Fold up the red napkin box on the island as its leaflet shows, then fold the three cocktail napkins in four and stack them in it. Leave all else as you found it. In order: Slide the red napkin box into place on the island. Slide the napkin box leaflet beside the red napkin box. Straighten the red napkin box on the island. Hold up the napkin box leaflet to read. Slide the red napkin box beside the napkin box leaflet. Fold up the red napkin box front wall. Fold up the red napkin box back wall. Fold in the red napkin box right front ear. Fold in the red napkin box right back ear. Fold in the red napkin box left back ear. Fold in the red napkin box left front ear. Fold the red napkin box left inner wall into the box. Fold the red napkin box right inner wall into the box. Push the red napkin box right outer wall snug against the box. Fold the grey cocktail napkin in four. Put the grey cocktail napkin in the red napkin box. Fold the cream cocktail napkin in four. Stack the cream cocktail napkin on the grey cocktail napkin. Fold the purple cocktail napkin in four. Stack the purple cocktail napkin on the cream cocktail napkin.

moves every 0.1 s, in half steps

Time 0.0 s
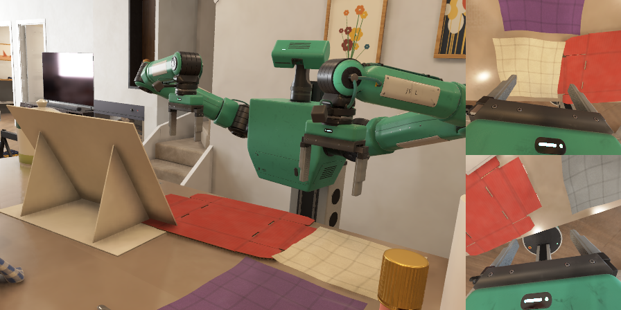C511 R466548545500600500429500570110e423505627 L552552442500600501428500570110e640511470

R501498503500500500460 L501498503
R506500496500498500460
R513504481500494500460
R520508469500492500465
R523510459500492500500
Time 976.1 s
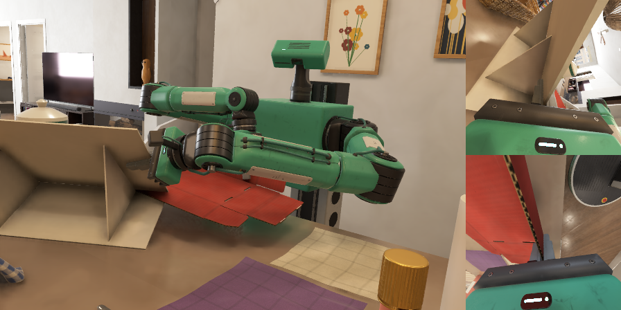C511 R514569514512596476550515585003e436522585 L447550457416530545505422562003e581548460

L497496501
L497496501502500501500
hold
L497496501500500500500
hold
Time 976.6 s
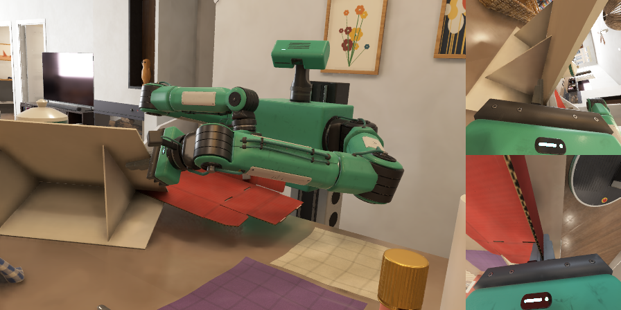C511 R514569514512596476550515585003e436522585 L447550457416530545506422562003e580548460

hold
L497496501
L496496501
L495496502500500500500
hold
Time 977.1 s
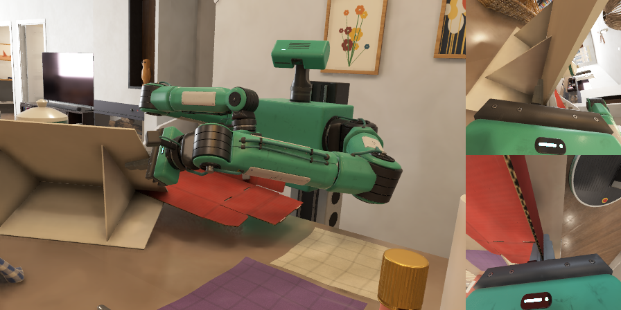C511 R514569514511596476550515585003e436521585 L446550456416530546506421562003e580548460

L497494503500500500500
L497494503500500500500
hold
hold
L499496502
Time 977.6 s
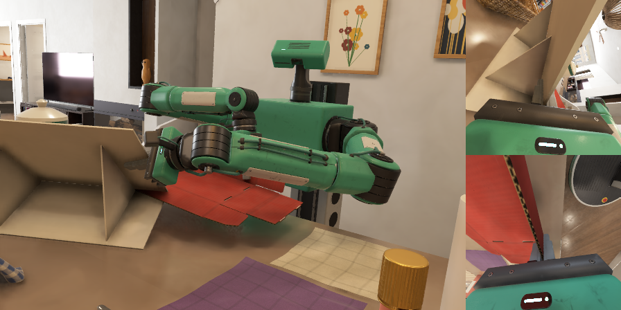C511 R514569514512596476550515585003e436522585 L446549456417530547506421561003e579548460

hold
hold
hold
hold
hold
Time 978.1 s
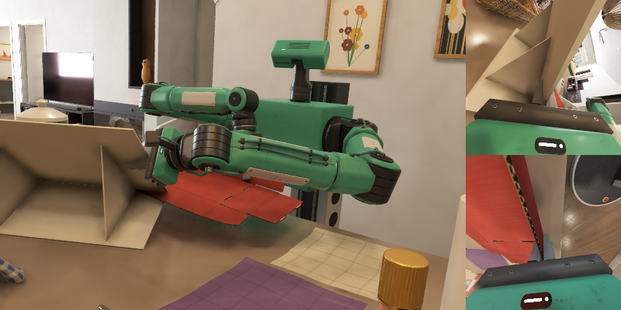C511 R514569514512596475550516585003e436522585 L446549456416530546506422562002e579548460

hold
hold
hold
hold
hold
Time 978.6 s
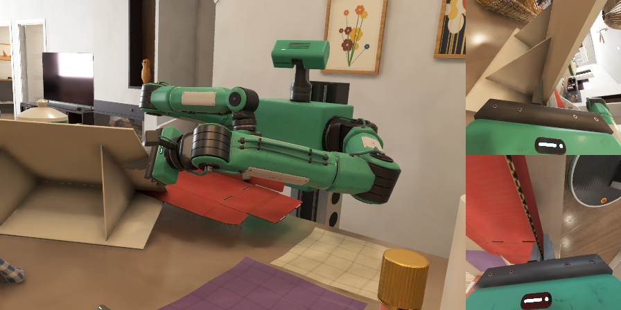C511 R514569514512596476550515585003e436521585 L446549456417530546506422562003e579548460

hold
hold
hold
hold
hold
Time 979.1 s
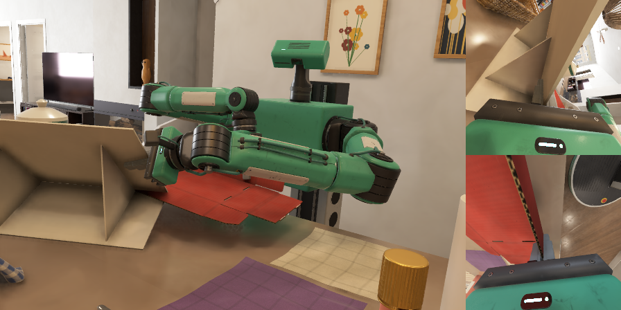C511 R514569514512596476550515585003e436521585 L446549456416530546506422562003e579548460

hold
hold
hold
hold
hold
